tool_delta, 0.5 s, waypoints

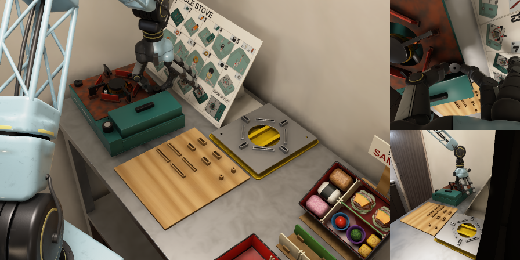R -116 874 1152, 1 100 -1, 99 -1 15, 22, tips 0 -25 176, 30 119 162, 0 21 177, -30 121 160. Camera 969, 0 68 74, 100 -1 0

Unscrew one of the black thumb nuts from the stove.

R500500500500500410485t500509498i500484511m500488496r500484511
